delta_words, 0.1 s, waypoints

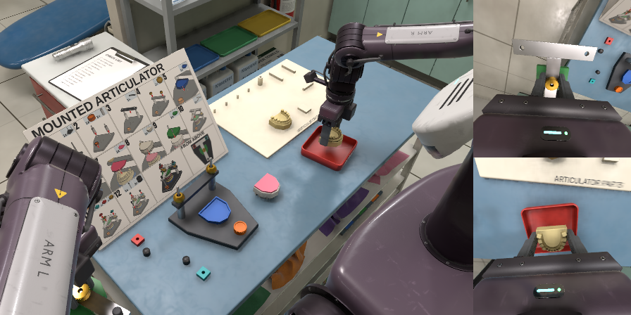R 260 730 801, 0 100 0, 57 0 82, 59. L -237 596 287, 0 100 0, 45 0 89, 26. Base. Camera 791, 1 72 70, 100 -1 0

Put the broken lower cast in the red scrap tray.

R left 1 down 9 close 10 L up 1 tipaway 0 close 26 B500500500
